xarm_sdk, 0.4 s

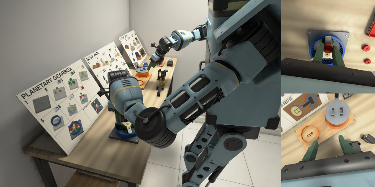R 407 -395 123, 46 -16 -87, -34 -94 -1, 60. L 428 162 66, -1 0 -100, -17 -99 1, 24. Base. Camera 160 769 576, 23 -84 -49, -96 -27 0
right.set_servo_cartesian([407.4, -395.0, 123.2, -179.5, -29.4, -19.9])
right.set_gripper_position(461)
left.set_servo_cartesian([427.5, 162.0, 66.2, 179.7, 0.7, -9.5])
left.set_gripper_position(189)
base.move(0.0, 0.0, 0.0)

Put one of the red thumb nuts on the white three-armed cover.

right.set_servo_cartesian([407.2, -394.9, 123.0, -179.5, -29.4, -19.9])
left.set_servo_cartesian([427.1, 162.8, 59.6, 179.5, 0.6, -9.5])
left.set_gripper_position(89)
